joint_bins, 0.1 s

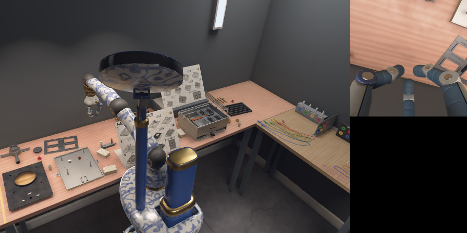R joints -17 53 -13 40 10 89 -70, 656 132 173, 0 0 -100, 20 98 -1, 17, tips 0 -16 147, 14 9 146, -14 8 147. Torso joints 511. Base. Camera -817 548 1202, 66 -49 -57, -55 -83 8

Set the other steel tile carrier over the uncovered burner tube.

128 128 128 128 128 128 128 31 128 128 128 128 128 128 128 128 128 128 128 147 128
